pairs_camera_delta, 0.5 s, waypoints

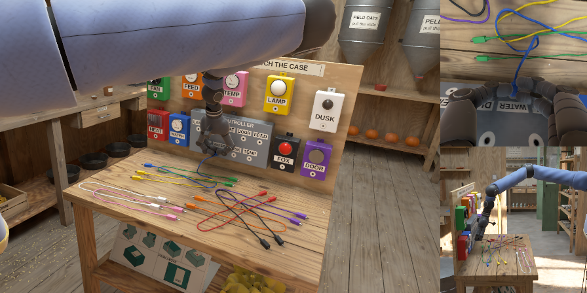R -14 26 1148, 4 78 62, -92 -21 32, 4, tips 0 -13 158, 15 13 159, -15 15 162. Base. Camera 542, 8 -93 -37

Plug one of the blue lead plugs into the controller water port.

position x=+3 y=-3 z=+8 rotation rx=+0.2 ry=+0.1 rz=-0.1 grip=-4 thumb thumb_x=+0 thumb_y=+17 thumb_z=-11 index index_x=+0 index_y=-13 index_z=-7 middle middle_x=+0 middle_y=-19 middle_z=-11 | base forward=+0 left=+0 turn_left=+0.0
